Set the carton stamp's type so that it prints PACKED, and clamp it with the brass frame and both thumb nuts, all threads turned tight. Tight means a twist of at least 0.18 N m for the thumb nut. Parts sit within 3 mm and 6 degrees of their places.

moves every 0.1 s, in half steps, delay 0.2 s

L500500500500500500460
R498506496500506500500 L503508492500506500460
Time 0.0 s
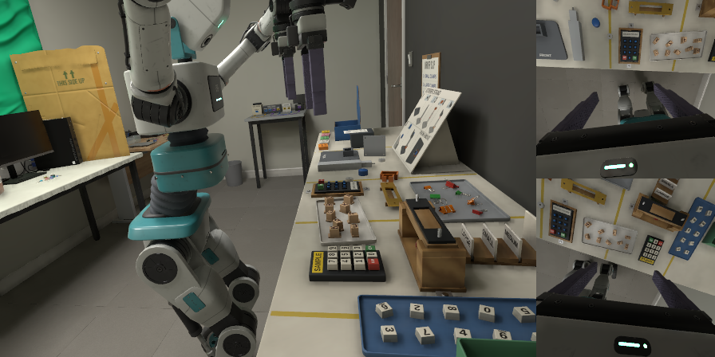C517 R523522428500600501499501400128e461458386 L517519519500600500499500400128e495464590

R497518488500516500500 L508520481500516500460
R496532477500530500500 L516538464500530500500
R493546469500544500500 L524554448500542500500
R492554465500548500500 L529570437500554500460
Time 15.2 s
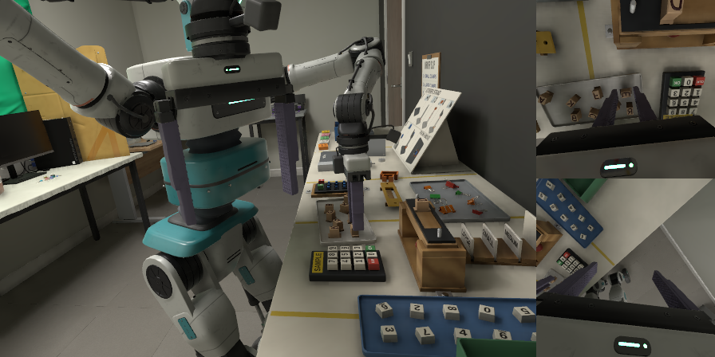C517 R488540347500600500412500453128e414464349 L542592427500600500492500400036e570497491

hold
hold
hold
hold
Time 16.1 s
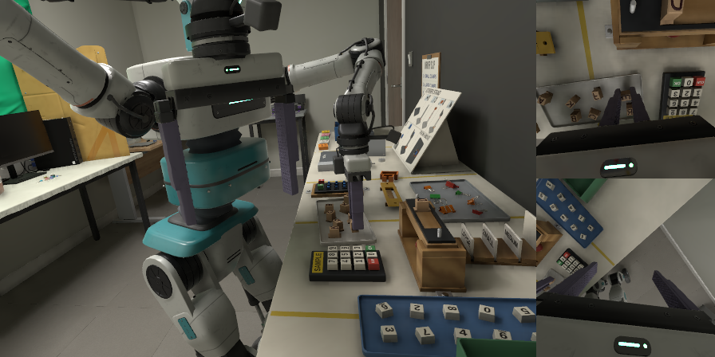C517 R488540347500600500412500453128e414464349 L542586427500600500490500400021e569492493

L535414470502560500500
L543440458500576500500
L549466455500586500500e493504473
L551486453500590498500e494512467
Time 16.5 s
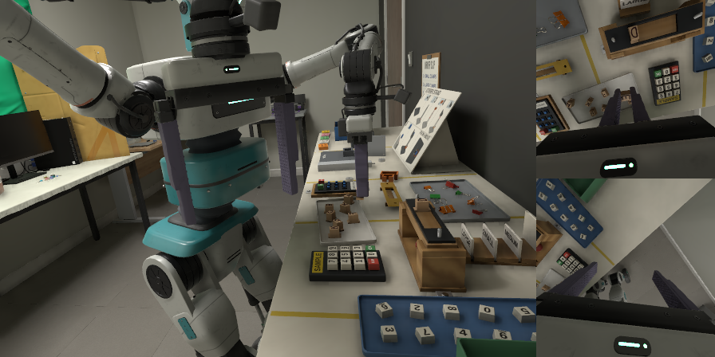C517 R488540347500600500412500453128e414464349 L549564420499600500451500413021e568487492

L551496453498590498500e494520463
L551502453498590500500e492522461
L551504453500588500500e488522460
L547506457500582498500e486520458
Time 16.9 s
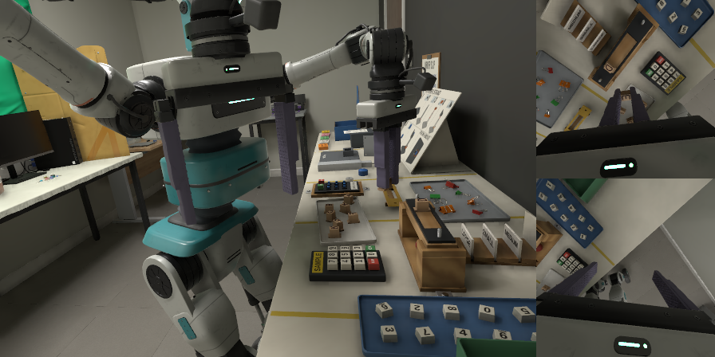C517 R488540347500600500412500453128e414465349 L559562411499600500411500455021e566491484

L538510462498570498500e488518466
L529516475498550498500
L518518486498530498500
L507510493498514500500
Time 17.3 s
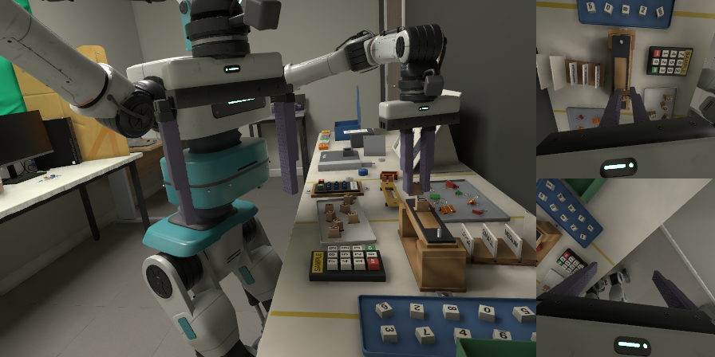C517 R488540347500600500412500453128e414465349 L568564402499600501400499510021e564495477

L502502498500504500500
hold
hold
L500510500
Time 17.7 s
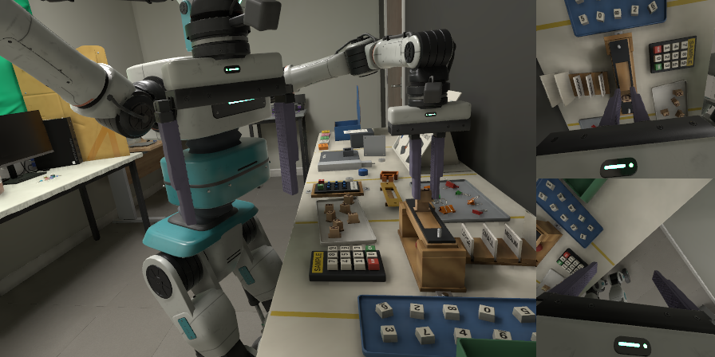C517 R488540347500600500412500453128e414465349 L570566401500600500402500519021e563496476

L500520500
L500524500
L500522500
L500518500
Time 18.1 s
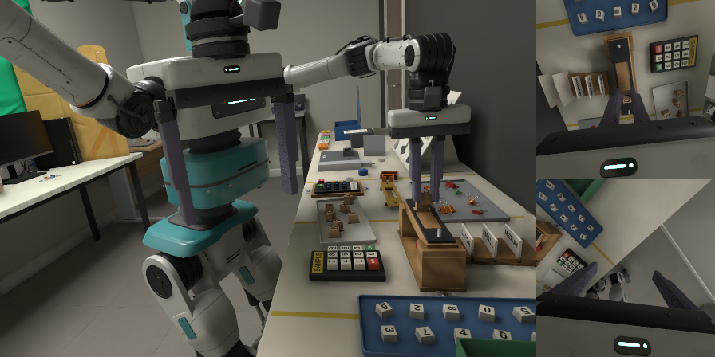C517 R488540347500600500412500453128e414465349 L570570401500600501402500519021e564498476

L500514502
L502510504
L502508504
L502504504
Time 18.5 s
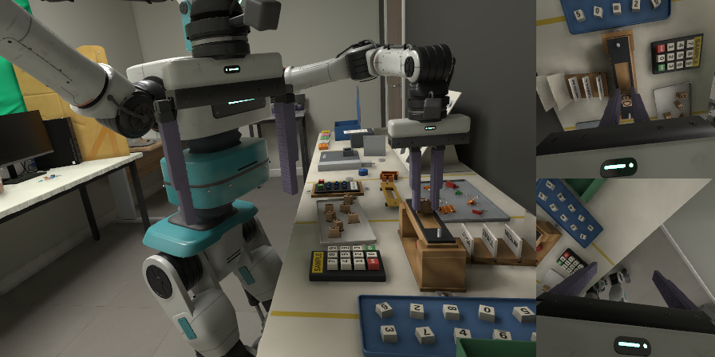C517 R488540347500600500412500453128e414465349 L570573402500600501402500519021e564500476

L500502502500500500511
L500502502
hold
hold
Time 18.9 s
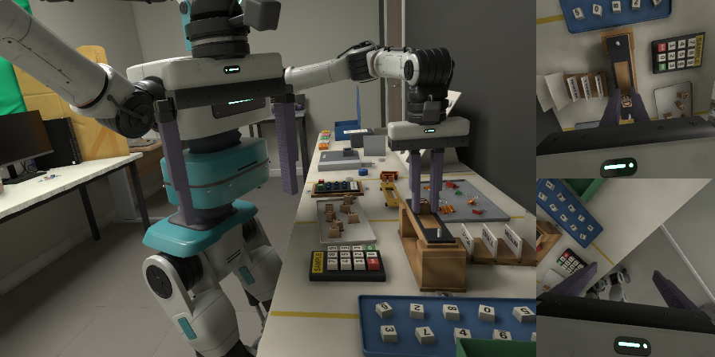C517 R488540347500600500412500453128e414465349 L570573402500600500402500519021e564500477

L500500500
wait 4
L500482500
L498464504500502500500
L490462521500508498500
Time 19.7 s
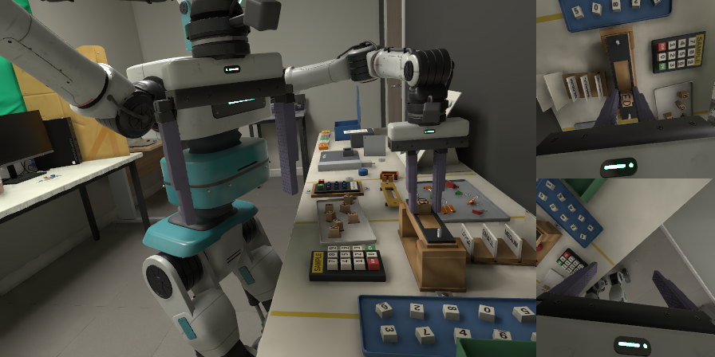C517 R488540347500600500412500453128e414465349 L570572402500600500402500519032e564499477

L479472542500518500500e516472542
L468480571500528500500
L456488594500538500500
L448494605500542502500
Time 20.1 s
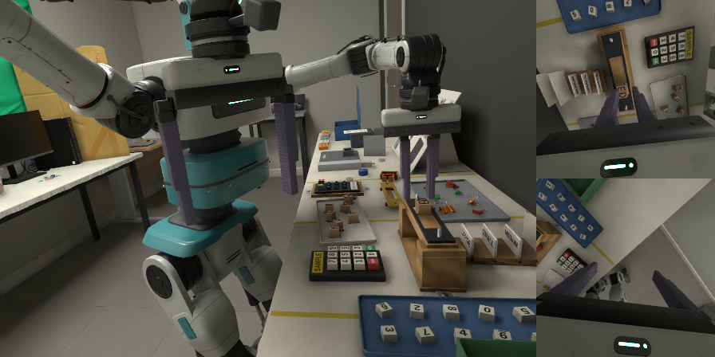C517 R488540347500600500412500453128e414464349 L567566409500600500404500529032e568494486

L444498611502544502500
L443502613502546502500e510496594
L446508611502546500500e504498591
L448524609502544500500e501512587
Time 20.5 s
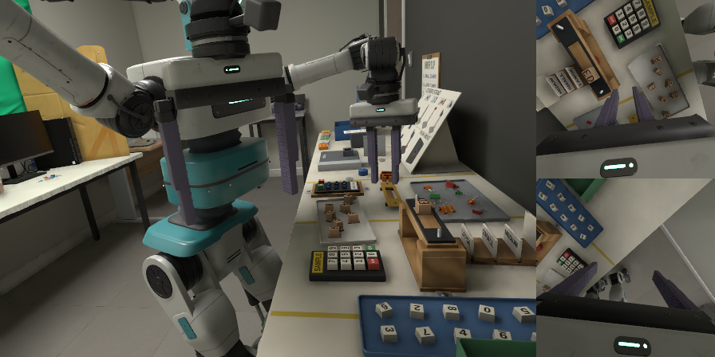C517 R488540347500600500412500453128e414465349 L554565435501600499421501561032e572493508

L451542601502542502500e498524578
L459566580504534502500
L472578553504522502500
L487568527502512502500
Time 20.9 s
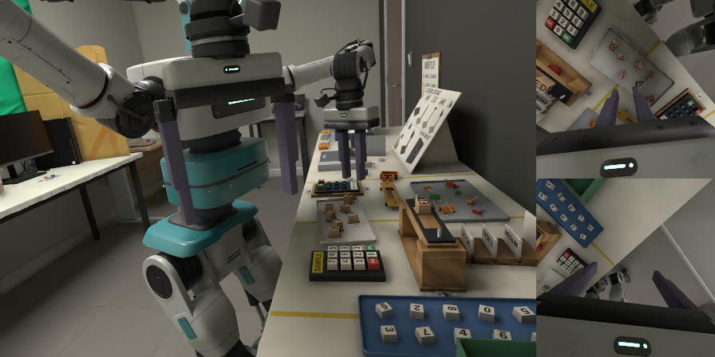C517 R488540347500600500412500453128e414465349 L545572454501600499441501580032e572498525

L497550510
L500526502
L500508500
hold
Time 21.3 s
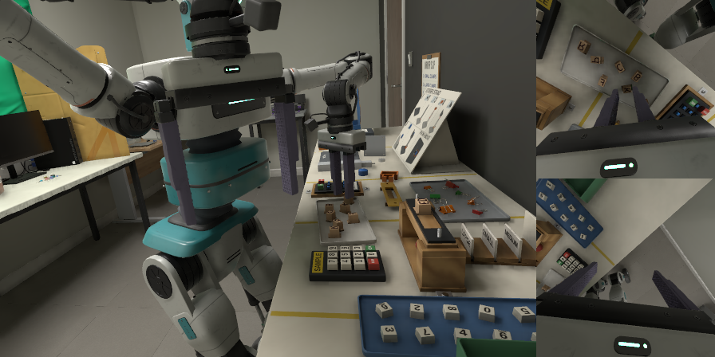C517 R488540347500600500412500453128e414465349 L542585459500600500447500585032e572504527

hold
L500518500
L498534500500498500500
L498538500
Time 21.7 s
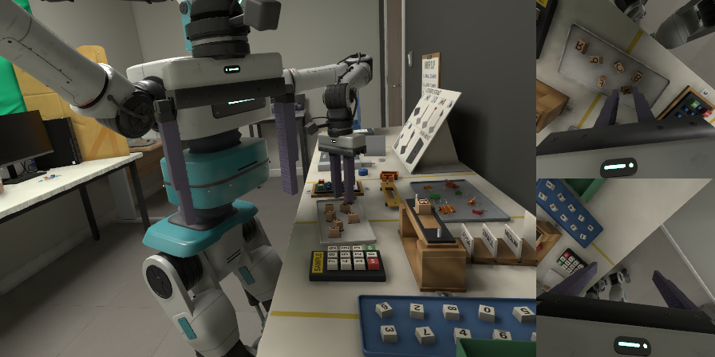C517 R488540347500600500412500453128e414465349 L542587459500600500447500585032e572504526

L500532500500500498482
L500520502
L498508504
hold
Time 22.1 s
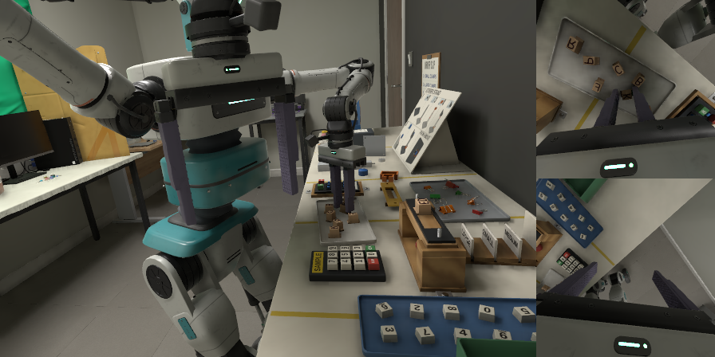C517 R488540347500600500412500453128e414465349 L542594460501600500447500585032e573508525

hold
hold
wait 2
L500476500e500482504
L500446498e499468508
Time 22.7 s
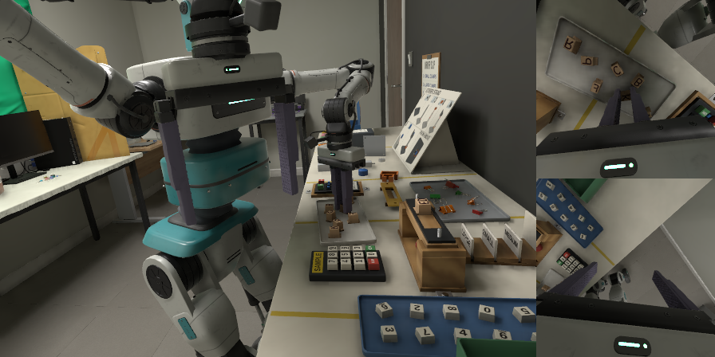C517 R488540347500600500412500453128e414465349 L541594460501600500447500584021e573508525

L503416490500496500500e498456504
L508400479500492500500e497448494
L521400452500482500500e499448470
L532416427502472502500e500456442
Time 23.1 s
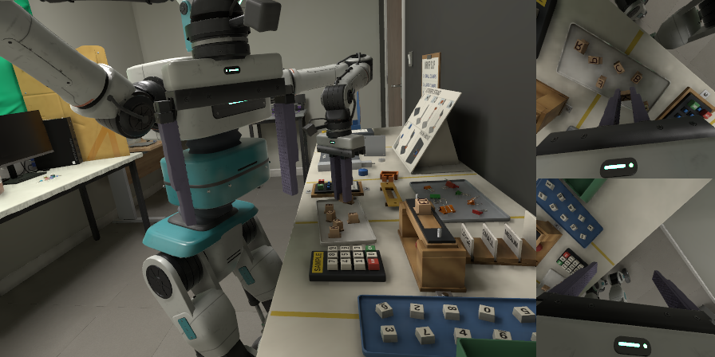C517 R488540347500600500412500453128e414465349 L542577458501600499444501583021e572499526

L542442406502464502500e500468422
L548466393500460500500e498480409
L551484387498458498500
L553496385498458498500
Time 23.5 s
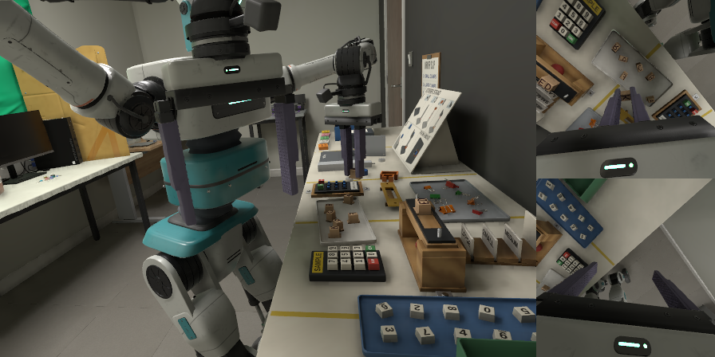C517 R488540347500600500412500453128e414465349 L551563438499600501425499566021e572492510

L553504385498458498500
L553506385498458498500
L550508393498460496500e467508400
L544512406498464496500e463510414
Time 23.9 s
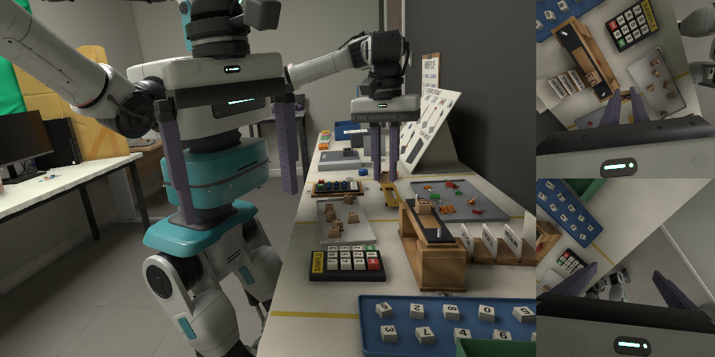C517 R488540347500600500412500453128e414464349 L560562416499600501410499543021e568493487

L531518433498474498500e470516438
L520522460498486498500e480512462
L512516483498494498500e492506483
Le500504500
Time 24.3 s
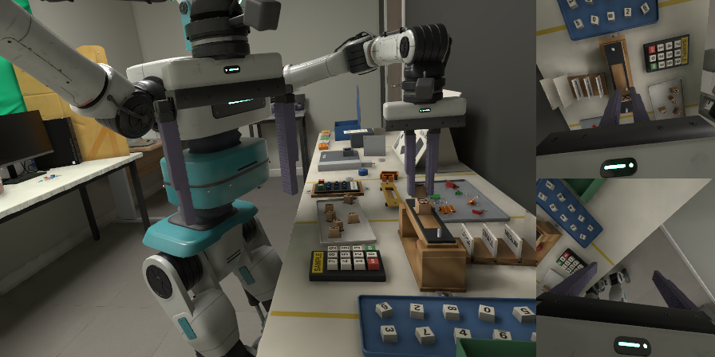C517 R488540347500600500412500453128e414464349 L568565399499600501402499521021e561496472

hold
hold
L500510500
L500520500
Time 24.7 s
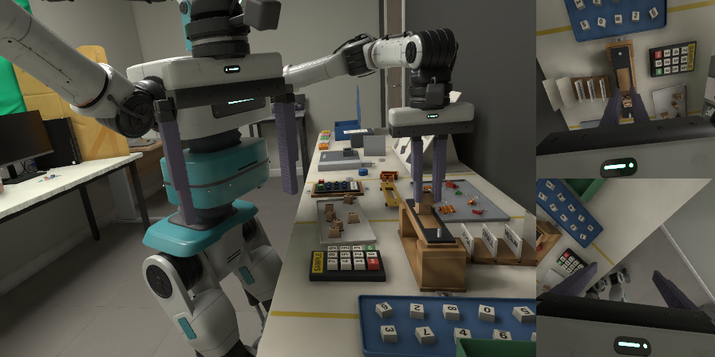C517 R488540347500600500412500453128e414464349 L569566398500600500402500519021e561496472

L500524500
L502522500
L502518500
L500514500
